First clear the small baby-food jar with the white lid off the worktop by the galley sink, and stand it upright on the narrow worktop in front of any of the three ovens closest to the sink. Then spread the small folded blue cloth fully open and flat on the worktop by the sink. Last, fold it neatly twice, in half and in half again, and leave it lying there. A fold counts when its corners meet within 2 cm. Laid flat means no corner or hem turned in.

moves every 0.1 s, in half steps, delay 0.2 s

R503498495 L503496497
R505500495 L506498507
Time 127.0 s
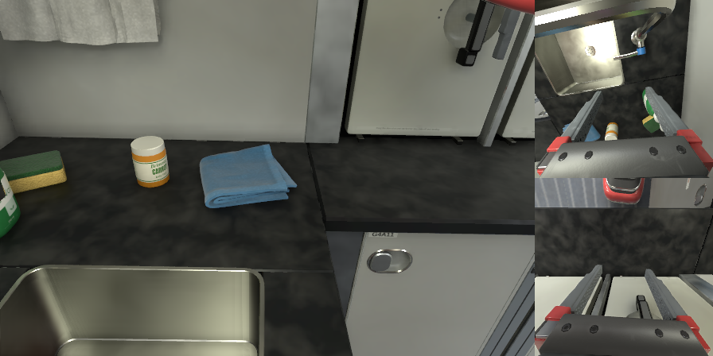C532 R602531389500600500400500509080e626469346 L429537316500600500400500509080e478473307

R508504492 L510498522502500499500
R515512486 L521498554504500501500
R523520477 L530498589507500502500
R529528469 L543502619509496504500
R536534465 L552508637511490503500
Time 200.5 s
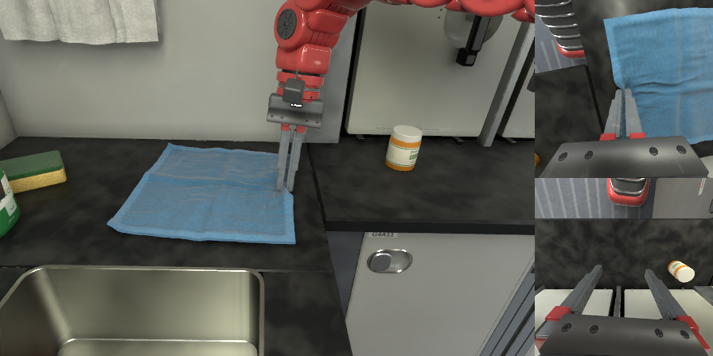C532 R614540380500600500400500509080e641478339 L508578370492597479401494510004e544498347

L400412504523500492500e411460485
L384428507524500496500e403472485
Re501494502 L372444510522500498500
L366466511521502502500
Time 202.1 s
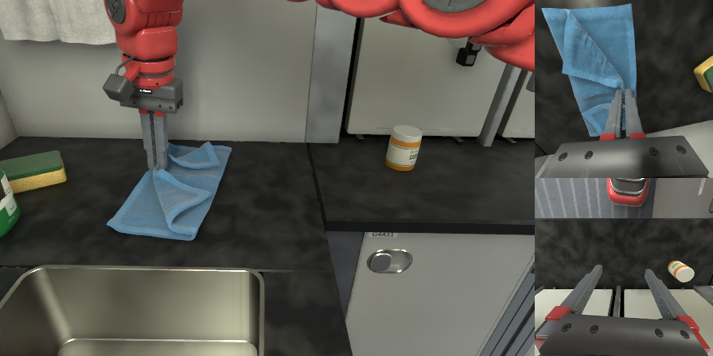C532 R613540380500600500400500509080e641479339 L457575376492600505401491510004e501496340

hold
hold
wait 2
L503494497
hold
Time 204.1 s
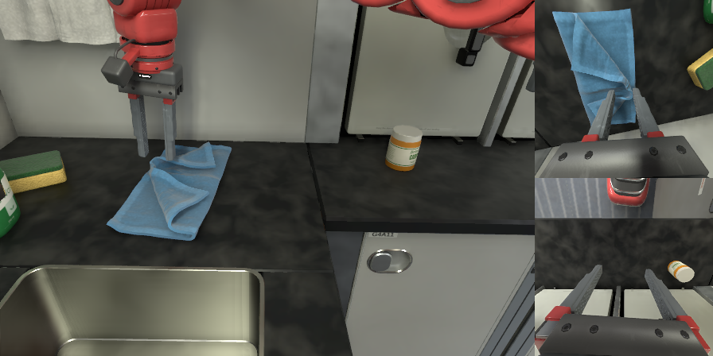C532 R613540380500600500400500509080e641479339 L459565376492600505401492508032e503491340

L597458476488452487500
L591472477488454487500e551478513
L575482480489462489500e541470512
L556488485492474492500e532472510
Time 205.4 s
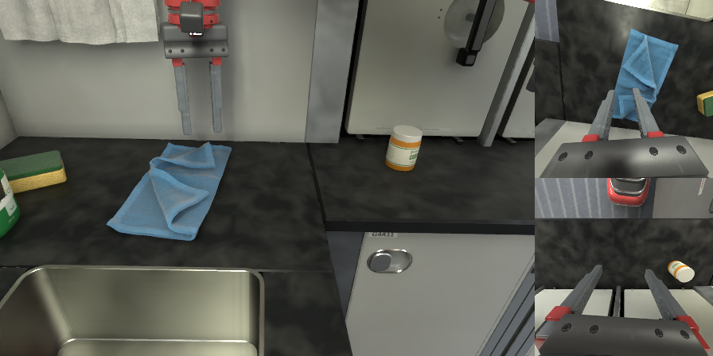C532 R613540380500600500400500509080e641478339 L478556370501600496404500473028e516485342

L499572442494466500500
L498578440494466502500
L500572454496472501500
L499566467
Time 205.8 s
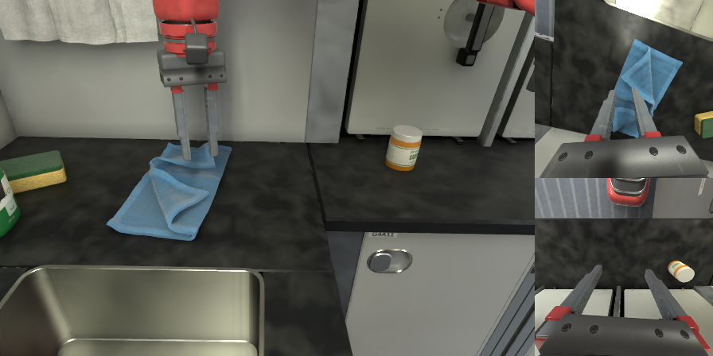C532 R613540380500600500400500509080e641478339 L477566363502600493409499459028e516491339

L501554479498490501500
L503544487
L500528494
hold
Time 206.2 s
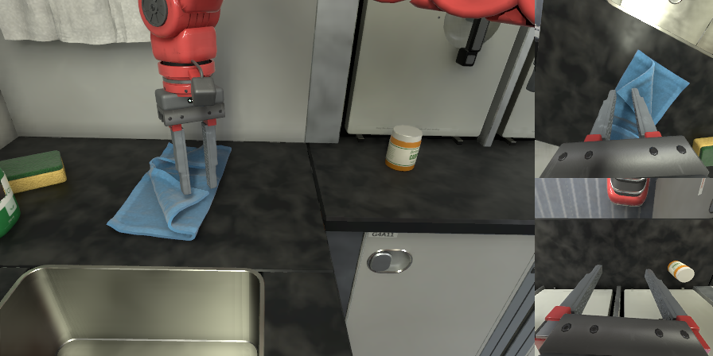C532 R613540380500600500400500509080e641478339 L477575359502600492412498452028e516496337

hold
hold
hold
L503498497502498499496
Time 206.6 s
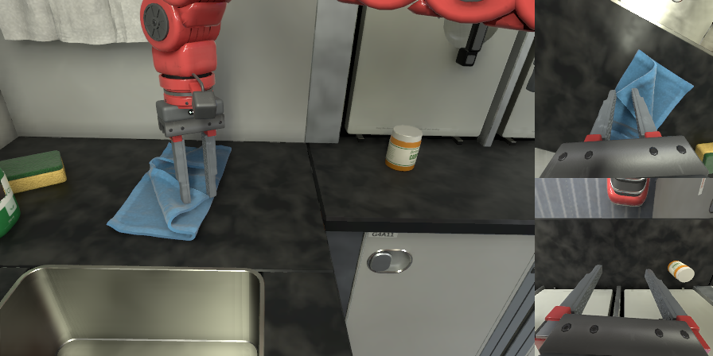C532 R614540380500600500400500509080e641478339 L477578359502600492412498452028e515497337

hold
hold
L503496497500500500496
hold
L503496497500500500496
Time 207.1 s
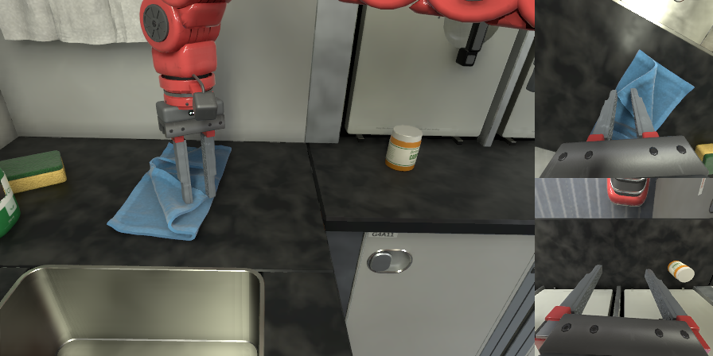C532 R613540380500600500400500509080e641478339 L477578359502600493413499451020e515497337

hold
L501498498500500500496
hold
L501498498500500500497
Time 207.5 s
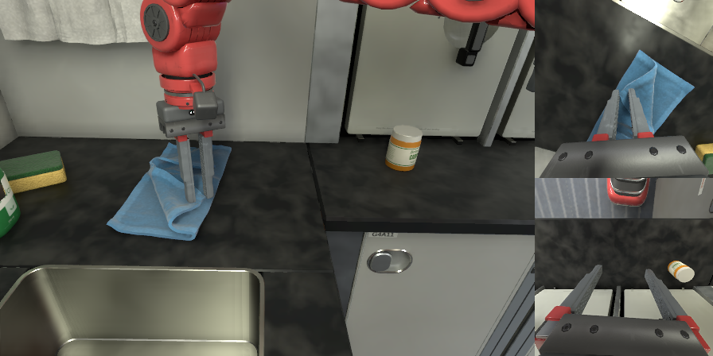C532 R613540380500600500400500509080e641478339 L477578359502600493413499451012e516497337

hold
L503496497500500500497
hold
L503496497500500500497
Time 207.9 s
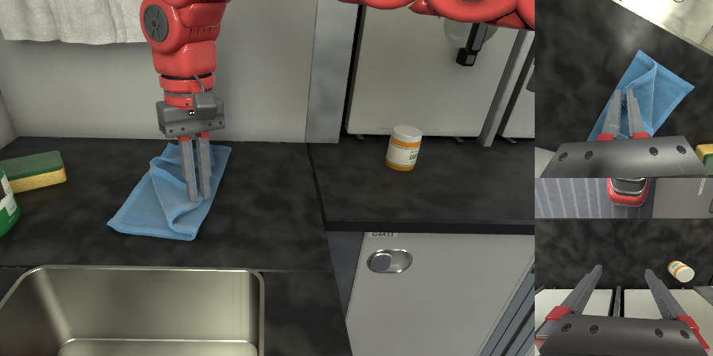C532 R613540380500600500400500509080e641478339 L477578359502600493413499451004e515497337

hold
L501498498
hold
hold
L501496498500500500505
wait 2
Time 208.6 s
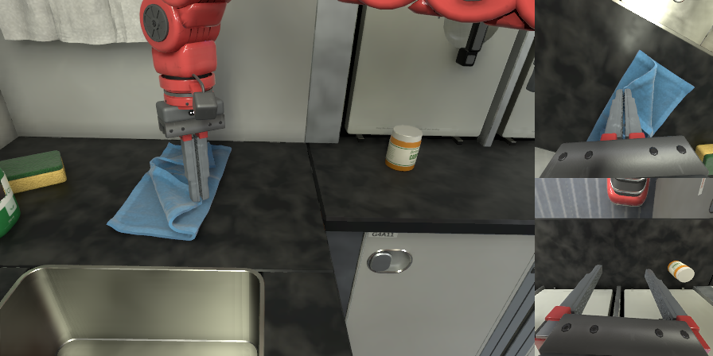C532 R613540380500600500400500509080e641478339 L477578359503600492413499451003e515497337

L503498497500500500505
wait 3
L494488493504500499500
L487478489507500496500
L467466478514500490500
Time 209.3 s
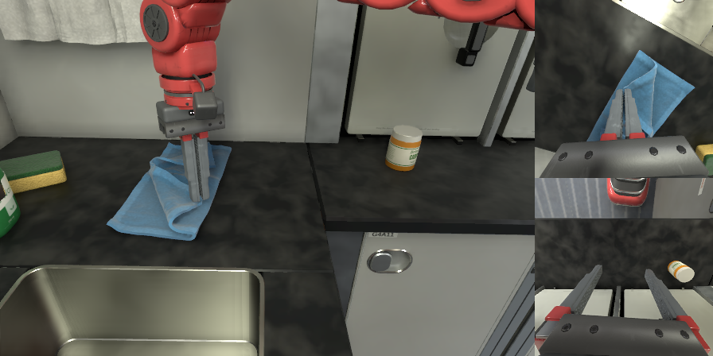C532 R613540380500600500400500509080e641478339 L477578359503600492413499451003e515497337

Re500498506 L447458467517500487500e433484458
Re501500504 L427464453522500484500e404486445
L414474449524500481500
L413496447524500481500
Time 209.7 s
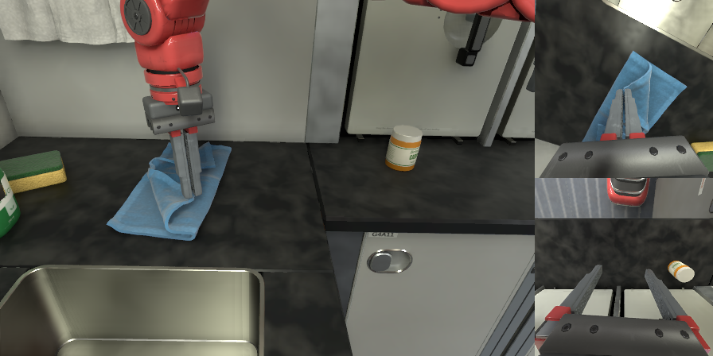C532 R614540380500600500400500509080e641478339 L472574357507600498413506451003e508494332

L418512452522498484500
L437522459519498487500
L455524471
L474516482509498495500
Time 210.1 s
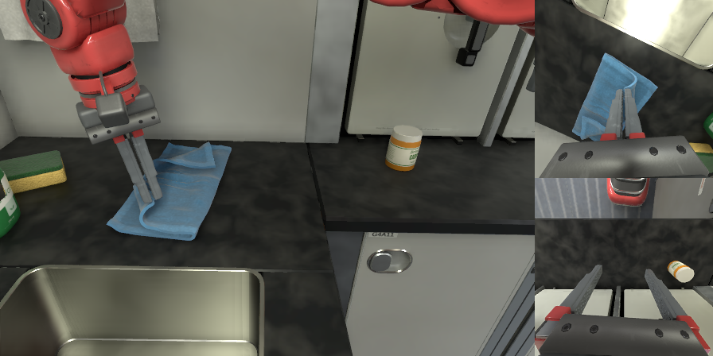C532 R613540380500600500400500509080e641478339 L460573350517598509414519453003e490493322

L489508491
hold
hold
hold
